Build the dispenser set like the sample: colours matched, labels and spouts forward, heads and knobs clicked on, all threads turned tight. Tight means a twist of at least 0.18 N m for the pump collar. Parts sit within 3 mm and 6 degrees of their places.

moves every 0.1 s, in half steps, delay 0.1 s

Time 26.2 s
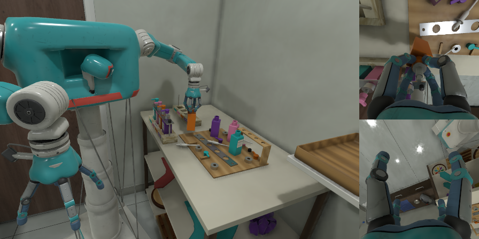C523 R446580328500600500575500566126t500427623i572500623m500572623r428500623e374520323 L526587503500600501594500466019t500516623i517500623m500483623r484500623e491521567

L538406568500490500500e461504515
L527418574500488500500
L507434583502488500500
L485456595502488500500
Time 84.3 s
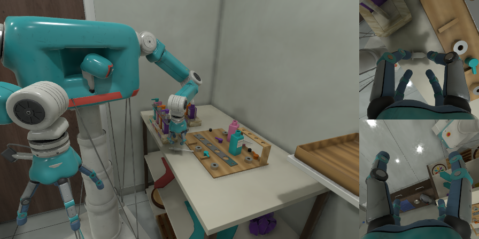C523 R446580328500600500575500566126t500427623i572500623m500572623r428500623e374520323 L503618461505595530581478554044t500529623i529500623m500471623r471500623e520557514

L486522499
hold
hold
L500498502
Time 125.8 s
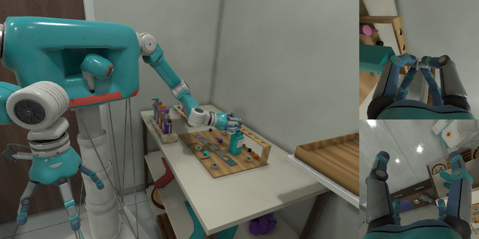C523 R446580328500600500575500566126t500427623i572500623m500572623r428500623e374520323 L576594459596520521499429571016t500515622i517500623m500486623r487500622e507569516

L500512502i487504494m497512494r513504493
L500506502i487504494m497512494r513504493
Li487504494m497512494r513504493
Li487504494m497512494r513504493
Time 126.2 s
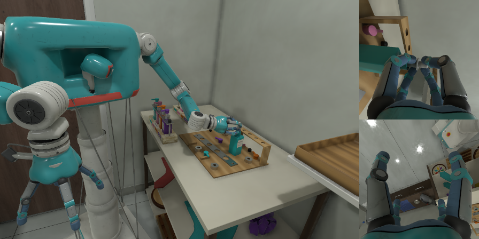C523 R446580328500600500575500566126t500427623i572500623m500572623r428500623e374520323 L576596459596520521499429571016t500515622i517500623m500486623r487500622e506569516

Li487504494m497512494r513504493
Li487504494m497511494r513504493
Lt500496498i494502497m499506497r507502497
Lt500499500i499500500m500500501r501500500
Lt500502500i502500500m500499500r498500500
Lt500503500i503500500m500497500r497500500
Lt500504499i504500499m500496499r497500499
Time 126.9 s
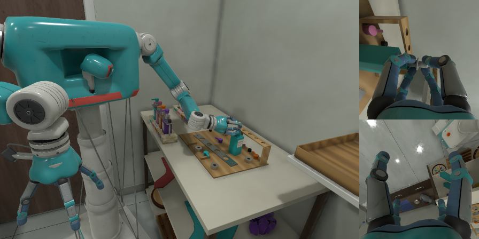C523 R446580328500600500575500566126t500427623i572500623m500572623r428500623e374520323 L576596459596520521499429571019t500517623i518500623m500484624r485500623e506569516

Lt500508500i508500500m500489500r490500500
L494496499t500510500i509500500m500488499r488500500
L488492500t500507501i506500501m500491500
L476488498498502502500m500496500r494500500
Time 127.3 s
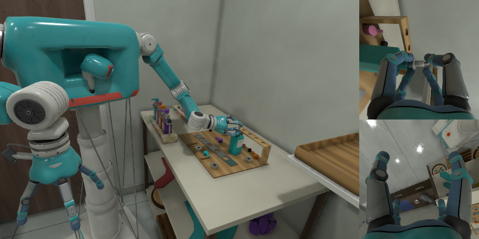C523 R446580328500600500575500566126t500427623i572500623m500572623r428500623e374520323 L575596459596520521499429571037t500526622i526500623m500475623r476500623e506569516

L466482496493504503500
L470476499482510507500
L486474501470522511500
L501474506459530515500
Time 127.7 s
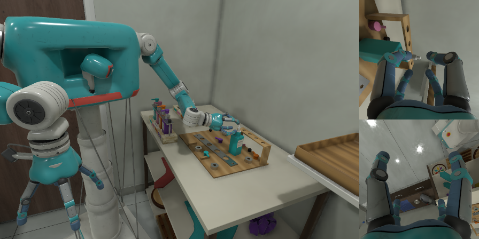C523 R446580328500600500575500566126t500427623i572500623m500572623r428500623e374520323 L570592458596526513507437577042t500528623i527500623m500472623r472500623e504567523

L511474508452536520500
L513476506449536521500e503434584
L511476506453532524500
L511480504461518534500
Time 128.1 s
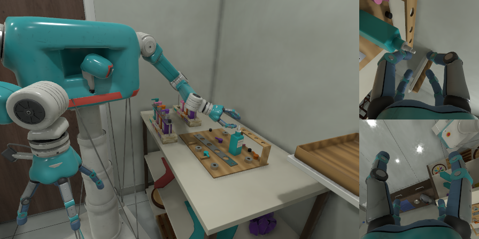C523 R446580328500600500575500566126t500427623i572500623m500572623r428500623e374520323 L572588459590538477535471589042t500528623i527500623m500472623r472500623e505554541

L508486501475502546500
L508492499488490555500
L508494501495482560500
L506496503498478565500
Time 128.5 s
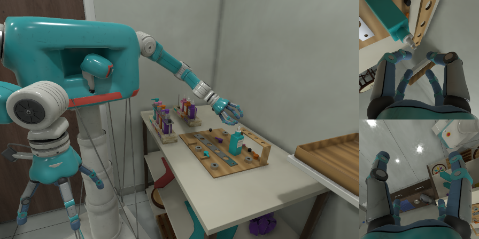C523 R446580328500600500575500566126t500427623i572500623m500572623r428500623e374520323 L574587459572562470538500593042t500528623i527500623m500472623r472500623e514542542

L504496503500478567500
L506496501500478569500
L508496501500480567500
L506496501499476563500
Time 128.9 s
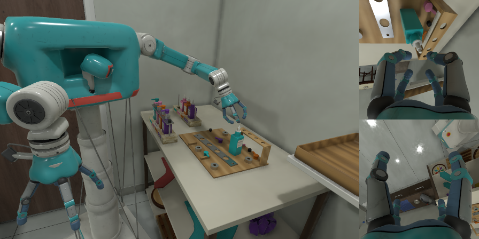C523 R446580328500600500575500566126t500427623i572500623m500572623r428500623e373520323 L575587460538590480516515598042t500528623i527500623m500472623r472500623e524535534

L506496501498470555500
L504498499498460542500
L504498499501448527500
L504500501505440517500
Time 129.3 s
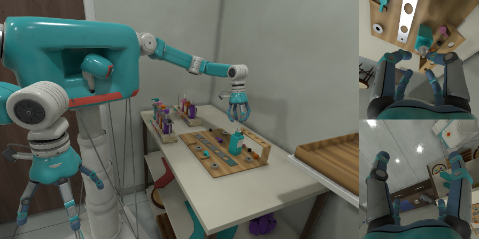C523 R446580328500600500575500566126t500427623i572500623m500572623r428500623e373520323 L576587460507599485483517597042t500528623i527500623m500472623r472500623e528536525

L504504501508436514500
L504504501508434510500
L504504501506432509500
L504504501506434509500
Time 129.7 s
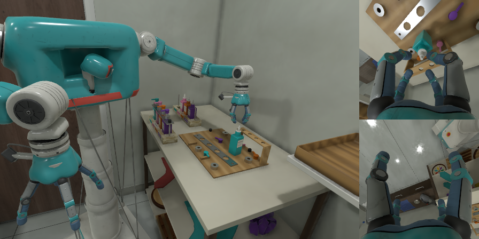C523 R446580328500600500575500566126t500427623i572500623m500572623r428500623e373520323 L577588460505600493438508578042t500528623i527500623m500472623r472500623e530538520

L504504501506438509500
L504504501505448507500
L504504501503464505500
L502502502502480502500
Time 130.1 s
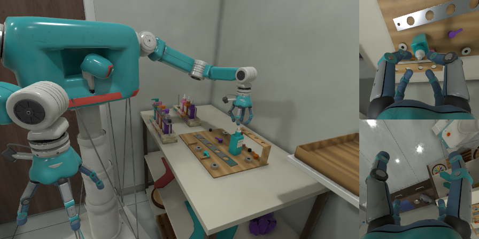C523 R446580328500600500575500566126t500427623i572500623m500572623r428500623e374520323 L578589460501600499411501545042t500528623i527500623m500472623r472500623e530540515

hold
L498498502500498500500
hold
hold
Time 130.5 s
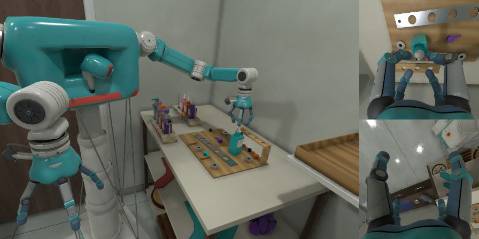C523 R446580328500600500575500566126t500427623i572500623m500572623r428500623e374520323 L578590460500600500408500539042t500528623i527500623m500472623r472500623e530540515

L500506500502502500500
L500516502
L500530502502500502500
L498542502504500503500
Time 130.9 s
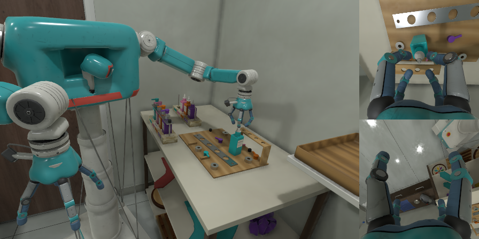C523 R446580328500600500575500566126t500427623i572500623m500572623r428500623e374520323 L578594460499600501408499540042t500528623i527500623m500472623r472500623e530542514

L498544502
L500540502
L500528502
L500516502
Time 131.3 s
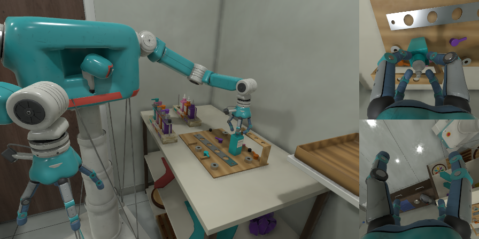C523 R446580328500600500575500566126t500427623i572500623m500572623r428500623e374520323 L578602460499600502409498540042t500528623i527500623m500472623r472500623e529545512

L498506502
hold
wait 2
Lt500496500i495500500m500505500r504500500
hold
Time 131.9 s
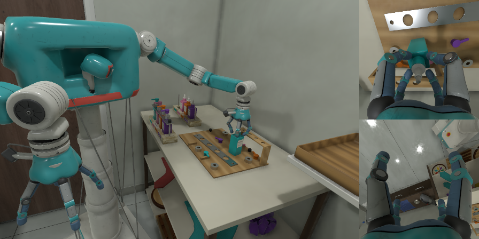C523 R446580328500600500575500566126t500427623i572500623m500572623r428500623e374520323 L577604460499600502409498540041t500527623i527500623m500473623r472500623e529546512

Lt500496500i495500500m500505500
Lt500496500i494500500m500505500r504500500
Lt500496500i494500500m500505500r504500500
Lt500496500i494500500m500505500r504500500
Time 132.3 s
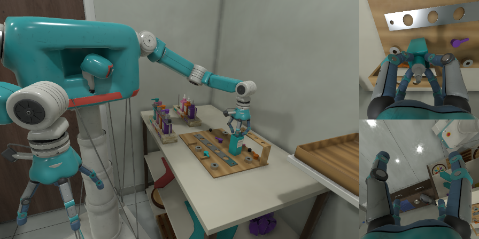C523 R446580328500600500575500566126t500427623i572500623m500572623r428500623e374520323 L577604460499600502409498540029t500522623i521500624m500479623r477500623e529546512

Lt500496500i494500500m500505500r504500500
Lt500496500i494500499m500505500r504500500
Lt500496500i494500499m500505499r504500500
Lt500499500i498500499m500502499r501500500
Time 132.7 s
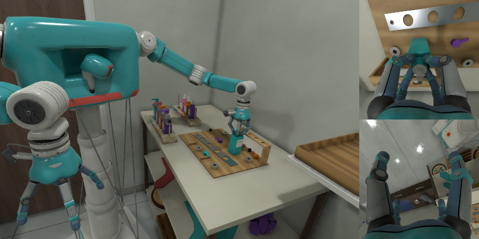C523 R446580328500600500575500566126t500427623i572500623m500572623r428500623e374520323 L577603460499600502409498540022t500518624i516500624m500482624r480500623e529546512

Lt500493497i488500495m500511495r510500496
Lt500487493i479500488m500520489r519500490
Lt500482490i473500483m500527484r525500485
Lt500485492i477500486m500522487r521500488
L498490502t500489494i481500489m500518490r517500491
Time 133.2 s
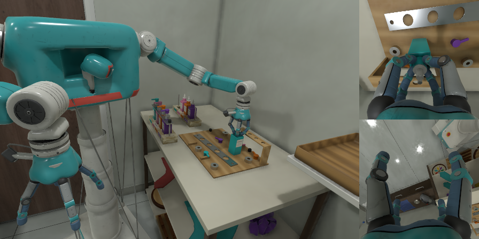C523 R446580328500600500575500566126t500427623i572500623m500572623r428500623e374520323 L578604460499600503409498540019t500517623i515500623m500484623r482500622e529546512

L497478504r516500492
L493458517500502500500
L484434534500506500500
L475414550500510500500t500487494i480500489m500519490r518500491
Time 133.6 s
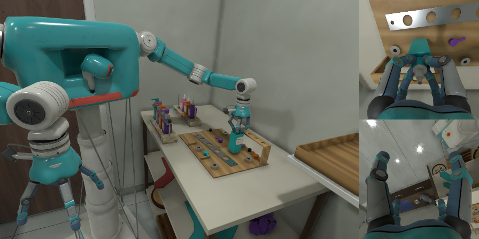C523 R446580328500600500575500566126t500427623i572500623m500572623r428500623e374520323 L577597463499600502409498541020t500517623i515500623m500484623r482500622e529542517

L468408563500512500500t500486493i478500487m500521488r520500489
L465406571500514500500t500484491i476500485m500524486r522500487
L464406573500514500500t500483490i475500483m500525484r523500486
L464406573502514500500i475500484m500525485e476416575
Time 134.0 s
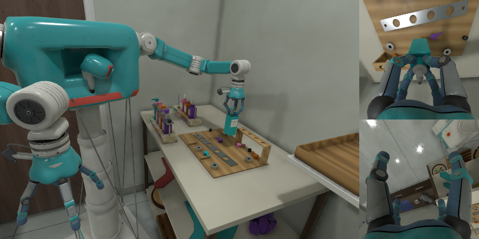C523 R446580328500600500575500566126t500427623i572500623m500572623r428500623e374520323 L570577476499600502413498550019t500517622i515500623m500484623r482500622e525530534

L462406572502514500500t500484491
L462410576500514500500
L461426582500514500500e448470564
L457450592502514500500e440488562
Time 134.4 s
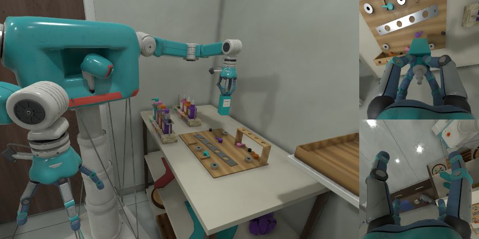C523 R446580328500600500575500566126t500427623i572500623m500572623r428500623e374520323 L562558493500600502419499559019t500517622i515500623m500484623r482500622e516517549

L453474601502514500500e425496568
L450490609500516500500e412498567
L449496611502520500500e408510560
L449498611502530498500e406524550
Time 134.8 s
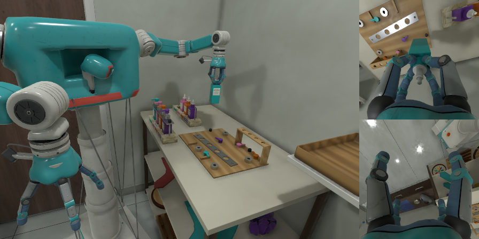C523 R446580328500600500575500566126t500427623i572500623m500572623r428500623e374520323 L551553514500600502427499568019t500517622i515500623m500484623r482500622e498517563

L449498611500540498500e403526541
L447498610500550500500
L447498612502556500500
L447498612502556500500
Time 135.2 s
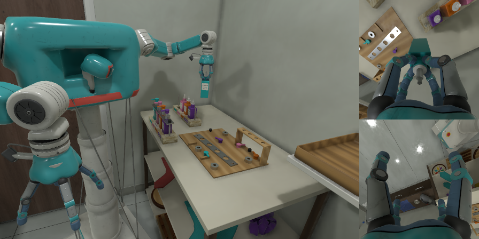C523 R446580328500600500575500566126t500427623i572500623m500572623r428500623e374520323 L540553539500600501453499588019t500517622i515500623m500484623r482500622e476522571

L447498612502556500500
L447500612502558500500e424506506
L447500612502560500500
L447502612502560502500
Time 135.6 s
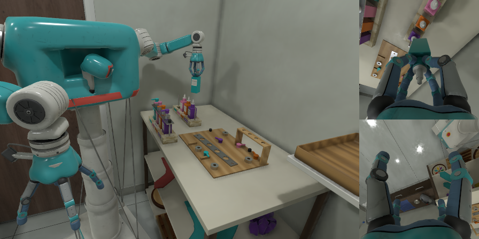C523 R446580328500600500575500566126t500427623i572500623m500572623r428500623e374520323 L528553563500600500494500600019t500517622i515500623m500484623r482500622e458523573

L447504612502558502500e445490500
L449508611502558502500e458502496
L452512607502556500500e472510495
L459526590502548500500e481514494
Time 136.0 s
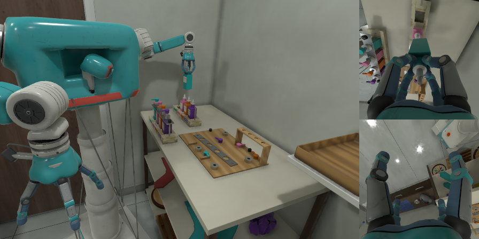C523 R446580328500600500575500566126t500427623i572500623m500572623r428500623e374520323 L516555588498600499537501593019t500517622i515500623m500484623r482500622e449523573

L470548562502534500500e485520493
L483556536502520500500
L494548513
L500530502t500486492i478500487m500521487r520500489
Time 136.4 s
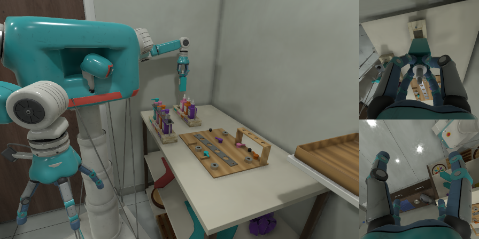C523 R446580328500600500575500566126t500427623i572500623m500572623r428500623e373520323 L510565600497600500556502583019t500517622i515500623m500484623r482500622e446527571

Lt500489494i482500490m500518490r516500492
hold
Lt500487493i480500488m500520488r519500490
Lt500485492i477500486m500522486r521500488
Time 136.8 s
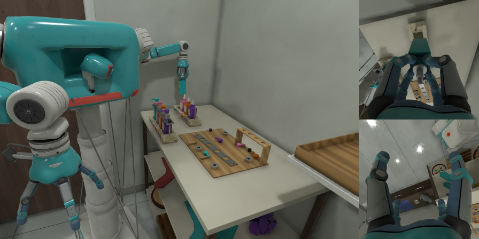C523 R446580328500600500575500566126t500427623i572500623m500572623r428500623e373520323 L510568600497600500556502583019t500517622i515500623m500484623r482500622e446528571

L500500500500498500500t500483490i475500484m500525484r523500486
L498506500500494500500t500483491m500524485
L496520499500488500500r523500487
L494534499500482500500
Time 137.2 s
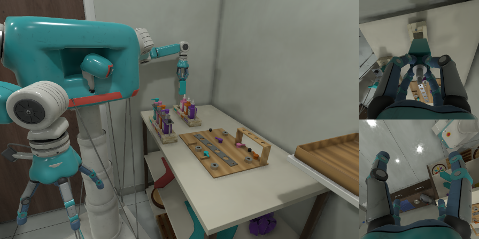C523 R446580328500600500575500566126t500427623i572500623m500572623r428500623e373520323 L510570599497600500552501585019t500517622i515500623m500484623r482500622e446529571

L494548499500480500500
L494562499500484500500
L496568499500490500500
L496570499
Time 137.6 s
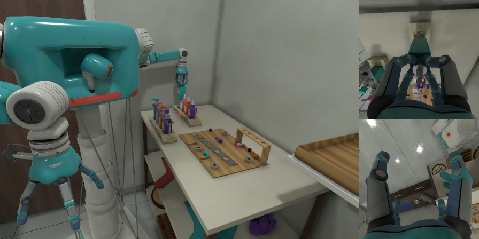C523 R446580328500600500575500566126t500427623i572500623m500572623r428500623e373520323 L508584599497600500542501591019t500517622i515500623m500484623r482500622e445536568

L498560500t500489494i482500490m500517491r516500492
L498538502
L498518502
hold
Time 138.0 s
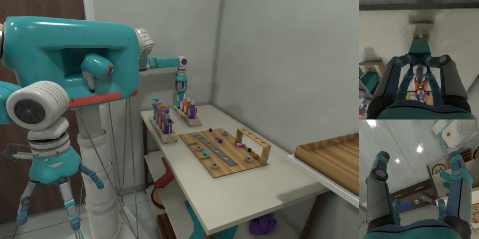C523 R446580328500600500575500566126t500427623i572500623m500572623r428500623e373520323 L508594599497600500541502591020t500517622i515500623m500484623r482500622e445540566

L500498500t500487494i481500489m500519490r518500491
Lt500486492i478500487m500521488r520500489
Lt500484491i476500485m500523486r522500488
L500500500t500483491i475500484m500525485r523500487
L502504500
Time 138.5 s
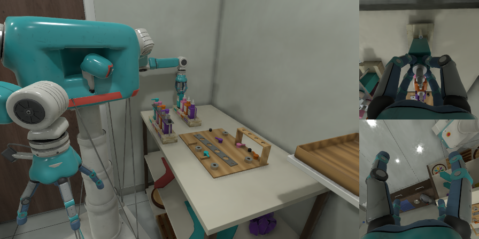C523 R446580328500600500575500566126t500427623i572500623m500572623r428500623e373520323 L508594599497600500541501591019t500517622i515500623m500484623r482500622e445540566

L504506499
L502506498
L500506500
L500506502
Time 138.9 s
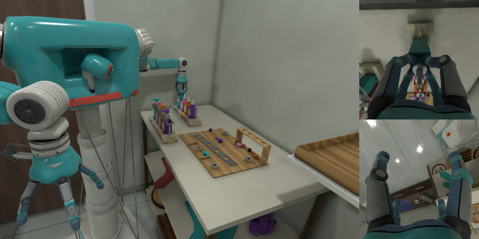C523 R446580328500600500575500566126t500427623i572500623m500572623r428500623e373520323 L508596599497600500541501591019t500517622i515500623m500484623r482500622e446541566

L500508500
L500510500
L500510500
L500508500
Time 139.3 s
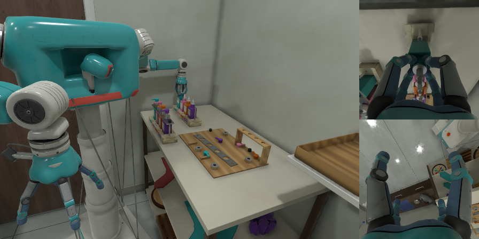C523 R446580328500600500575500566126t500427623i572500623m500572623r428500623e373520323 L508598599497600500542501591019t500517622i515500623m500484623r482500622e446542565

L498508500e501512494
L498508502
L500508502
L500510500
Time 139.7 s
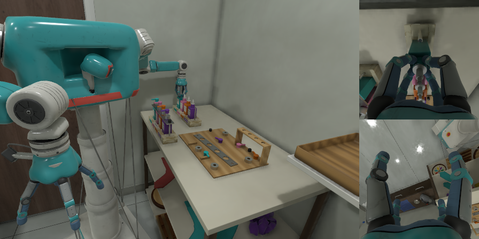C523 R446580328500600500575500566126t500427623i572500623m500572623r428500623e373520323 L508600599497600500542501591019t500517622i515500623m500484623r482500622e446544565

L500510500t500489494i482501490m500518491r516501492
L498510500
L498508500
Lt500488494
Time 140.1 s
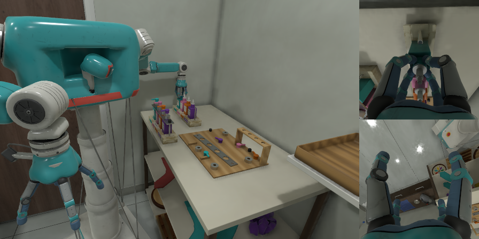C523 R446580328500600500575500566126t500427623i572500623m500572623r428500623e373520323 L508603599497600500542501591020t500517622i515500623m500484623r482500622e447545564

L500498500t500486493i480501488m500520489r519501490
hold
hold
hold
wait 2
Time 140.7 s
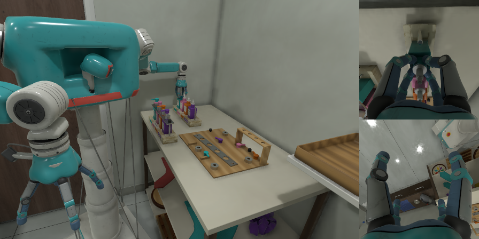C523 R446580328500600500575500566126t500427623i572500623m500572623r428500623e373520323 L508602599497600500542501591023t500519623i517500624m500482623r480500623e447544564

Lt500492496i488500494m500512494r511500495
Lt500499500i499500500m500501500r501500500
Lt500501500i501500500m500499500r499500500
Lt500503500i502500500m500497500r498500500
Lt500504500i503500500m500497500r497500500
L498496502t500507500i510500500m500491500r493500500
L498484500t500515500i518500499m500484500r484500500
L500464498t500522500i524500499m500477500r477500500
L501436494500502500500t500519500i521500500m500480500
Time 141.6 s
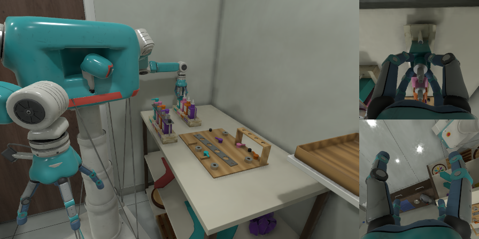C523 R446580328500600500575500566126t500427623i572500623m500572623r428500623e373520323 L508600599497600500542501591043t500529623i527500623m500472623r471500623e446543565

L505418485500506500500i514500500r488500500
L514428458500512500500
L523448429500520500500
L530468404500528500500e507508497
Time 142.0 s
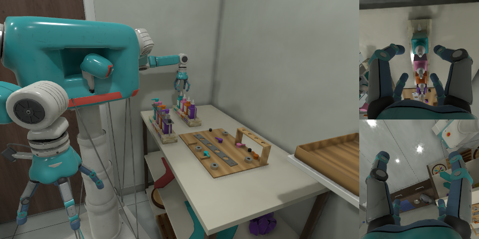C523 R446580328500600500575500566126t500427623i572500623m500572623r428500623e374520323 L511585592497600500548501588075t500544623i544500623m500456623r456500623e444538567

L534480390500532502500
L537488387500532502500
L537492389498532500500
L537494387498532500500e541518497
